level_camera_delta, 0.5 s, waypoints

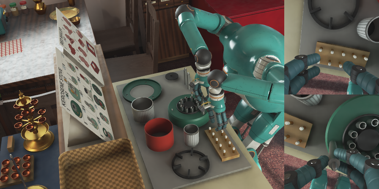R 180 1076 1366, 0 100 0, -63 -1 77, 8, tips 0 -12 145, 12 12 147, -12 14 147. L 204 1046 1147, 1 100 0, -39 0 92, 35, tips 0 27 145, 12 -26 146, -12 -26 147. Base. Camera 1245, -6 60 80, 99 11 0

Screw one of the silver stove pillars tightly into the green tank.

R499499500500497500507t500496501i500504500m500504500 L500500500500500500499t500500500i500500500m500500500 B500500500
